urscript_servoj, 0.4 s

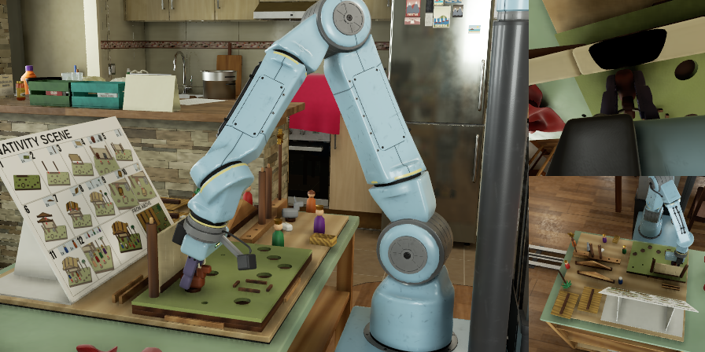R joints 8 18 47 132 -63 35 74, 416 184 55, 33 0 -94, 0 -100 0, 21. Torso joints 482. Base. Camera 4 1089 446, 29 -93 -21, -96 -30 0
servoj([0.1455, 0.3142, 0.8273, 2.3055, -1.1047, 0.6122, 1.2867])
rq_move(181)
set_torso([0.482])
set_base([0.000, 0.000, 0.0000])

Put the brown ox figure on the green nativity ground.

servoj([0.1343, 0.3216, 0.8148, 2.3096, -1.1231, 0.6050, 1.3096])
rq_move(127)
